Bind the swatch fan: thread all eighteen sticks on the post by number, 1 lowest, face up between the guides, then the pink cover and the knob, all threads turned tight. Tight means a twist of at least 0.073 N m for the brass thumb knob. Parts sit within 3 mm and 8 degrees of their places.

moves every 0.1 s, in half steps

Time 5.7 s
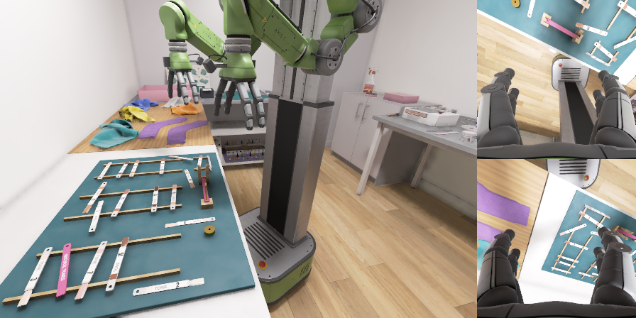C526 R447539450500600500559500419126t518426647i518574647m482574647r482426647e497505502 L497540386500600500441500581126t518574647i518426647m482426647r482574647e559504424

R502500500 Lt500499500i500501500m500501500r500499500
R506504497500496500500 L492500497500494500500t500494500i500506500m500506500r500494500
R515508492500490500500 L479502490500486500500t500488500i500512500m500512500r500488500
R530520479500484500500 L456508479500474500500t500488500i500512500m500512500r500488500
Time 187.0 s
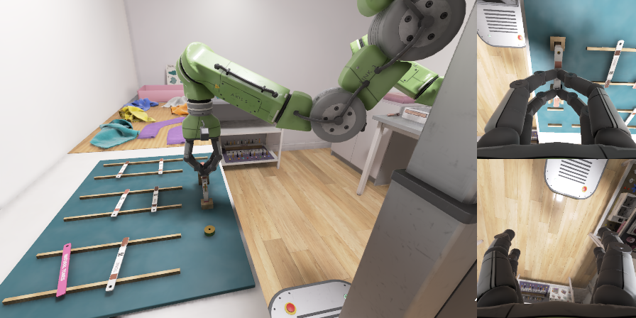C526 R594562432500600500411500454126t518426647i518574647m482574647r482426647e639523375 L476573375501600500402501478000t518507645i518494645m482494645r482509646e547529356

L502508500
L502516498
L500528498
L500528500
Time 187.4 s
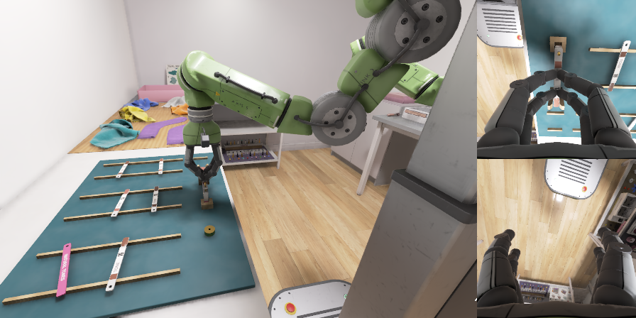C526 R594562432500600500411500454126t518426647i518574647m482574647r482426647e639523375 L476577375501600500402501478000t518507645i518494645m482494645r482509646e548531356

L500518500
L500506498
hold
hold
L502500500
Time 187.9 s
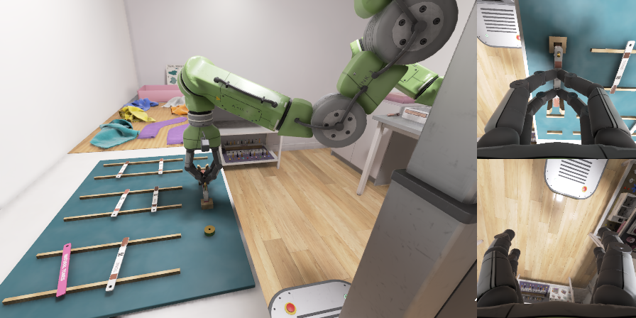C526 R594562432500600500411500454126t518426647i518574647m482574647r482426647e639523375 L476579375501600500402501478000t518507645i518494645m482494645r482509646e548532355

hold
Lt500495497i500510495m500509495r500489494
Lt500502499i500500499m500500499r500498498
Lt500507501i500493501m500493501r500505500
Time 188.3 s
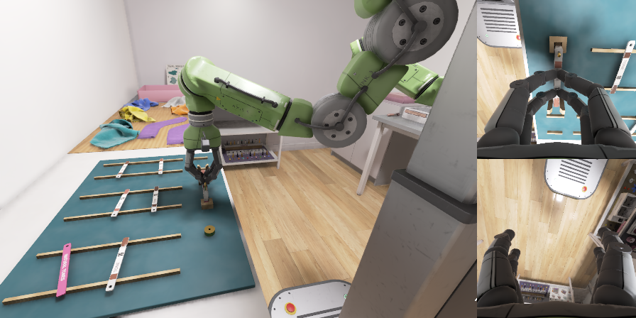C526 R594562432500600500411500454126t518426647i518574647m482574647r482426647e639523375 L476579376501600500402501478000t518507645i518494645m482494645r482509646e548532355

L500498498t500507502i500491502m500491502r500506501
L500484498
L502470500i500496501m500496501r500503501
L502466500t500501500
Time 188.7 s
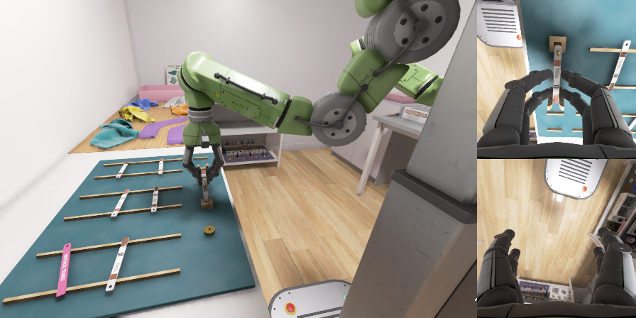C526 R594562432500600500411500454126t518426647i518574647m482574647r482426647e639523375 L476576376500600500402500478012t518514647i518486647m482486647r482514646e548531356

L502468498
L500480498
hold
L500498500
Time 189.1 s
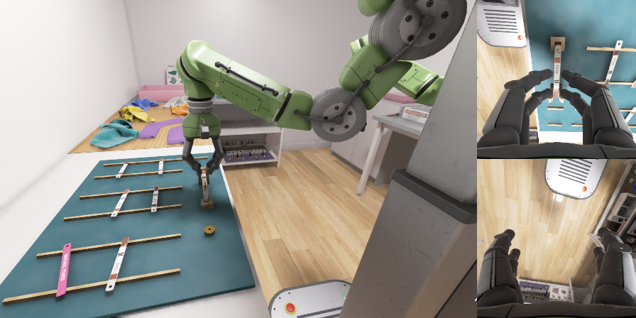C526 R594562432500600500411500454126t518426647i518574647m482574647r482426647e639523375 L476571375500600500402500478012t518514647i518486647m482485647r482514646e547529356

Le504492498
hold
hold
L486500495t500498500i500501500m500502500r500498500
